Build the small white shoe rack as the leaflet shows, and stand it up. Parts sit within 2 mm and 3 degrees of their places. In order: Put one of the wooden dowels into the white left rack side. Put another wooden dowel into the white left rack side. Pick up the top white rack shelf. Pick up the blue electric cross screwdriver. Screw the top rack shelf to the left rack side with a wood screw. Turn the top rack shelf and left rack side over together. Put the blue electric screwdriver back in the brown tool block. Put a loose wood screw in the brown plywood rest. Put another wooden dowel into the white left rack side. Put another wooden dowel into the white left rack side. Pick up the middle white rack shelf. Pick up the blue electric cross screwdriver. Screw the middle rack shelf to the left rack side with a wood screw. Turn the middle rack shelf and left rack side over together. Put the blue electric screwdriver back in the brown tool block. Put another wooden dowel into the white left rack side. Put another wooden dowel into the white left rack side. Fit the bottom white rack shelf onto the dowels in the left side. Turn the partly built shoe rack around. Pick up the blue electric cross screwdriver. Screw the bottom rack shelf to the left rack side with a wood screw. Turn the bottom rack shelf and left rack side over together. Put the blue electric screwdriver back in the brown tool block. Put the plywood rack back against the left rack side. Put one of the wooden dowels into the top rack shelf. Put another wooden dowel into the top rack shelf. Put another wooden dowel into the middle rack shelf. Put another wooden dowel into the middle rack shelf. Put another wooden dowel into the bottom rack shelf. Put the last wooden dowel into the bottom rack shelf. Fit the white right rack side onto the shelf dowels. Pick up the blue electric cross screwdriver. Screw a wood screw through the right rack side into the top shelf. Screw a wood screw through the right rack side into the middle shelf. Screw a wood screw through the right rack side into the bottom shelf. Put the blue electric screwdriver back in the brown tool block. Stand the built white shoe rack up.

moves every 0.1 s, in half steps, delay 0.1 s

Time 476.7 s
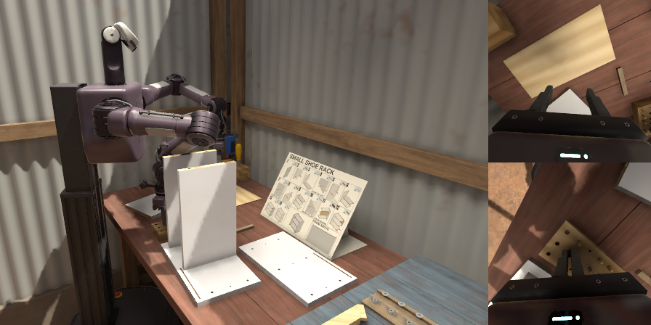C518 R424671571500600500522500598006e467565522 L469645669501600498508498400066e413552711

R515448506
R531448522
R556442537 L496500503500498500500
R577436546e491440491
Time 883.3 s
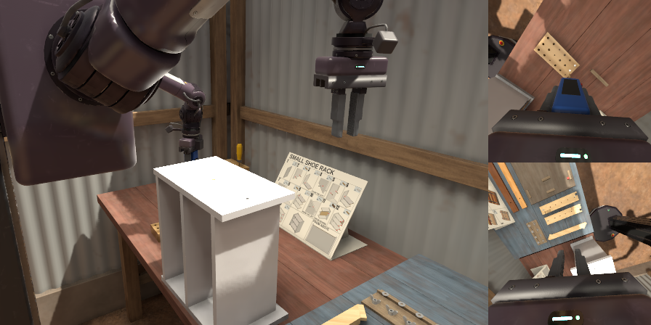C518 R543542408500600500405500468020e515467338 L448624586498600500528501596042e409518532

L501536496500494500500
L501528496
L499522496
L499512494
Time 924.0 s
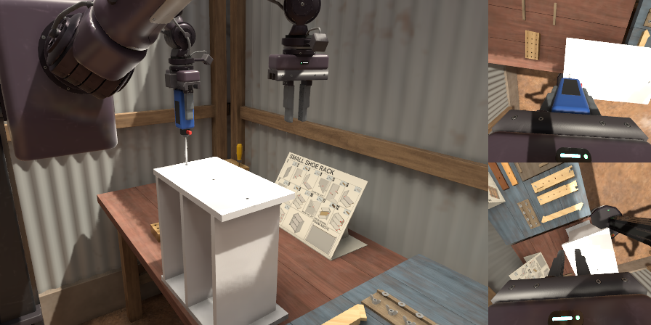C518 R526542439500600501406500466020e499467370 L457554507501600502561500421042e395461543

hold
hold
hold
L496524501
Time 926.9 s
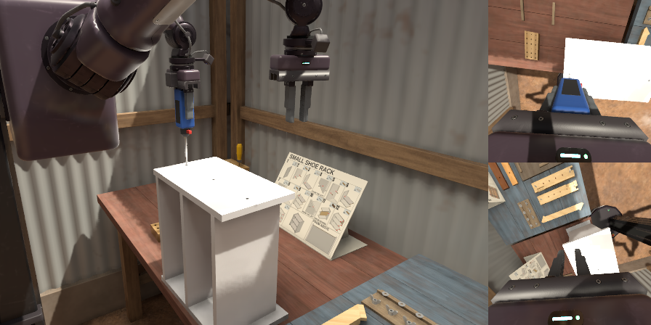C518 R526542440500600500406500466020e499467370 L458552508501600501559500419042e393460543

L496400501e474464471
L498432498
L500476500
hold
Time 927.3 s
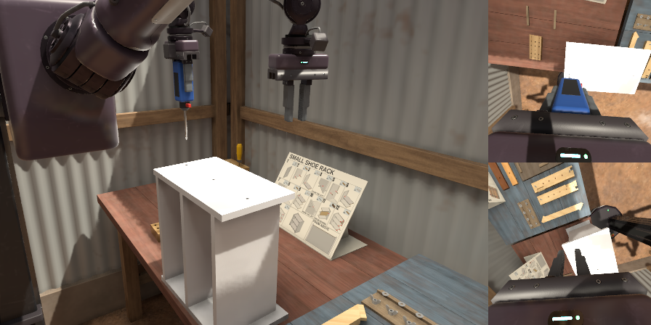C518 R525541439500600501406500466020e499467369 L457534507502600501559500419042e387454539

hold
hold
hold
L491496495
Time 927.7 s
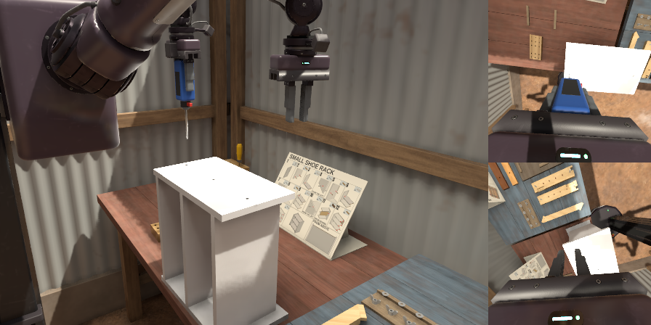C518 R526542440500600500406500466020e499467370 L458534508502600501559500419042e388454539

hold
L494498499
hold
hold
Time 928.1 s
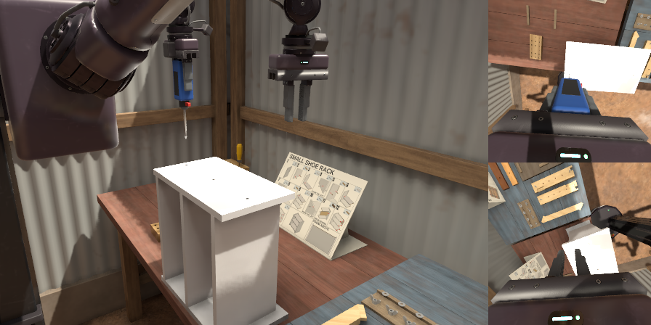C518 R526542439500600501406500466020e499467369 L457534507502600501559500419042e387454539

hold
B500502500
B501506498
B502511495
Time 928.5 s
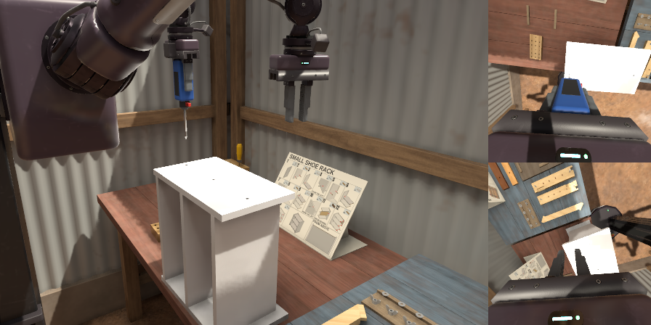C518 R526542439500600501406500466020e499467370 L457534508502600501559500419042e387454539

B504517493
B505523491
B506529488
B507535485
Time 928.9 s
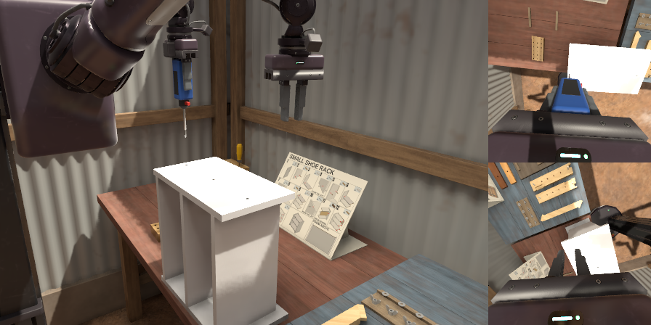C518 R523542444500600501405500469020e493467377 L456534514502600501557500418042e386455550

B508539483
B509543482
B510548480
B511552478
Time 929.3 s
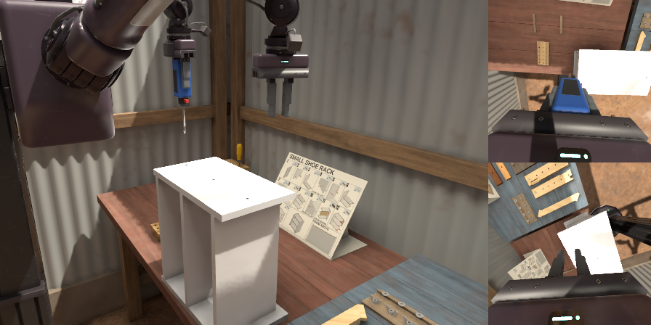C518 R516542454500600501404500474020e483467389 L453534528502600501553500415042e385454568

B512555477
B513558476
B513561475
B514563474
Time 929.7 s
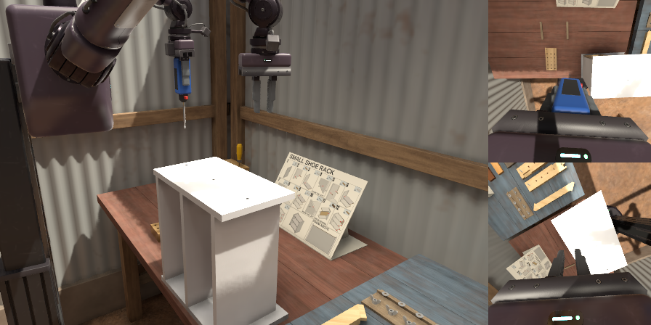C518 R508542469500600501402500481020e470467407 L451534547502600501547500411042e386454592

B514565473
B514565472
B514565472
B515565473
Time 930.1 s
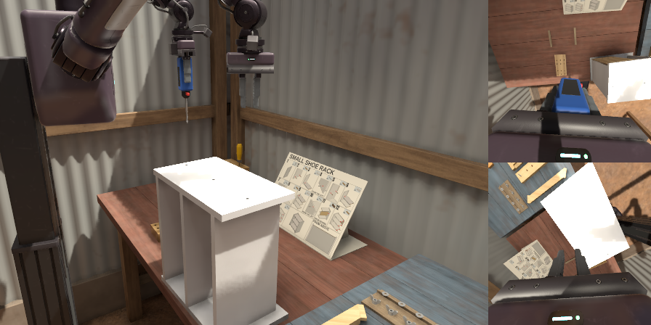C518 R500542487500600501401500489020e457467428 L450534570502600501539500408042e389454620

B515565473
B514564473
B513562474
B513559475
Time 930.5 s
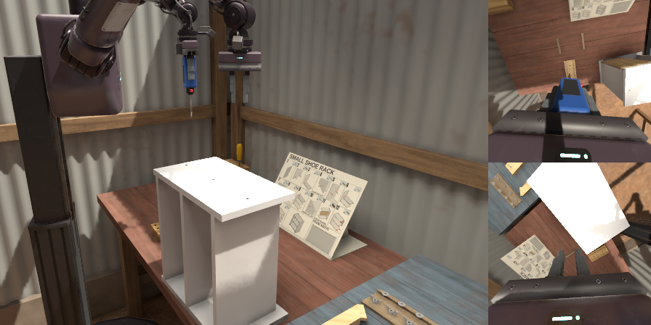C518 R494542506500600501400500497020e446467450 L451534592502600500531500405042e395454647

B512556476
B511553478
B511550479
B510546481
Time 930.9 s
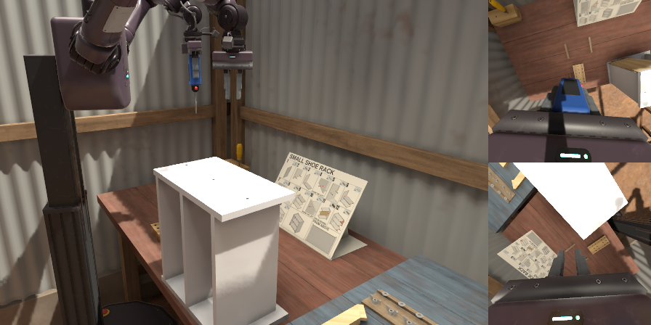C518 R490542522500600501400500504020e438467469 L452534611502600500524500403042e401454669

B509541483
B507536485
B506531487
B505526489
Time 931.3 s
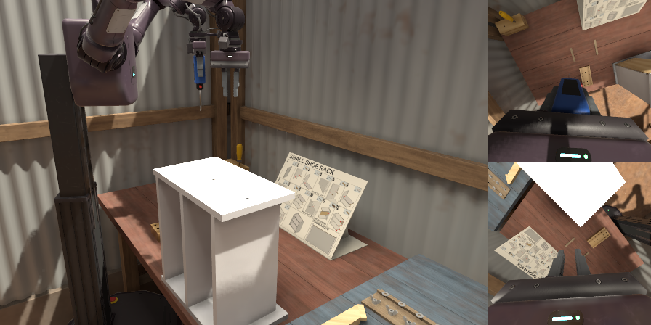C518 R488542533500600500400500509020e435467480 L455534624502600500520499402042e405454681

B504520491
B503514494
B502508497
hold
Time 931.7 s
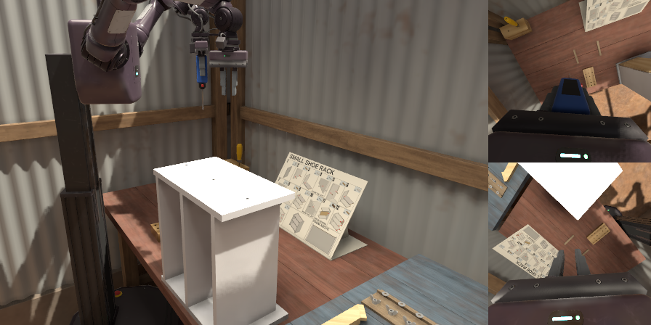C518 R487542539500600500401500512020e432467488 L456534631502600500517499401042e408454690

hold
hold
hold
hold
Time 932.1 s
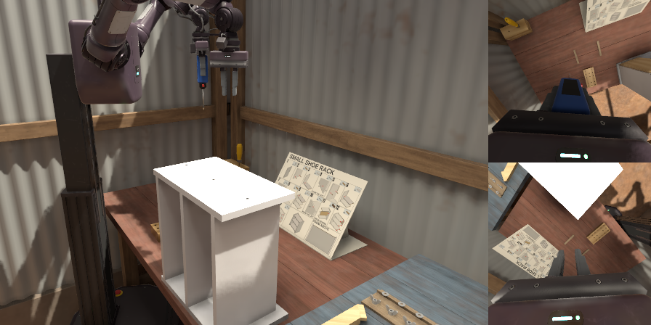C518 R487542538500600501401500512020e432467488 L457534630502600500517500401042e408454690

hold
hold
hold
hold
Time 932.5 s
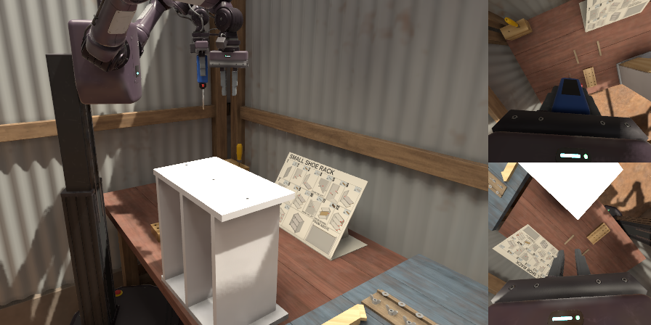C518 R487542539500600501401500512020e432467488 L457534631502600500517500401042e408454690

hold
R496500501 L496500501
R496512501e505512505 L496510501e504512497
R496528501e505530505 L496526503e504530497
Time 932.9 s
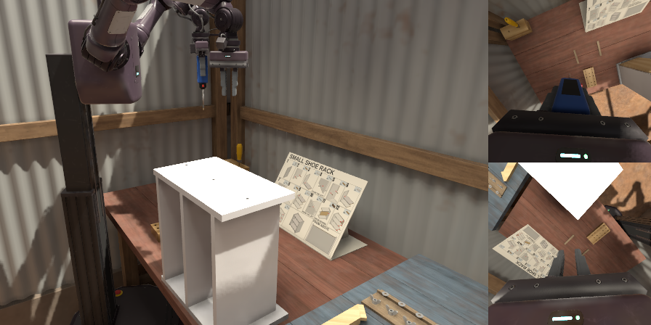C518 R487543539500600501401500512020e432468488 L456536630502600500517500401042e408455690

R498542500e505542503 L498540502e504542497
R498546502e506544503 L498546500e506544497
R498548502e506544503 L496546501e506542499
R496540501e505540503 L496538501e504540497
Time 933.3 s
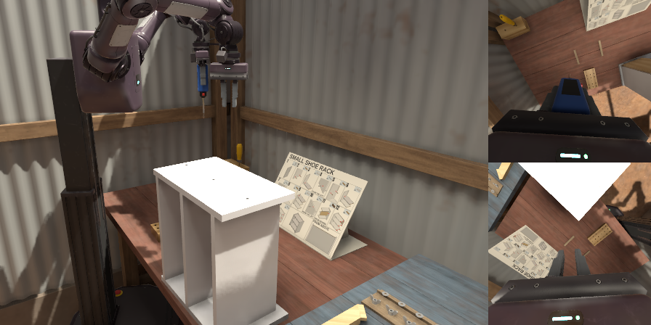C518 R487553539500600501401500512020e433478488 L457546630502600500517500401042e409465690

R496526501e501534506 L496526501e497536496
R496510501e501518506 Le497520494
hold
hold
